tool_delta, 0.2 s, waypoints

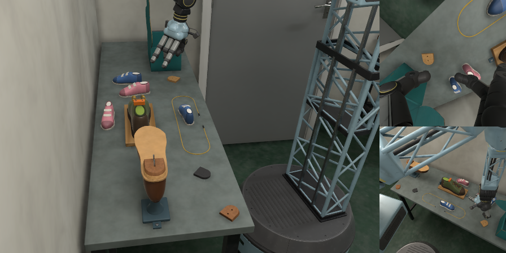R -52 666 1552, -15 99 4, -49 -4 -87, 52, tips 0 -39 161, 30 123 159, 0 36 163, -30 122 159. Camera 818, 2 56 83, 100 -4 0

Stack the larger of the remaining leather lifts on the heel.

R493482518501505497501t500500500i500502498m500501500r500503498
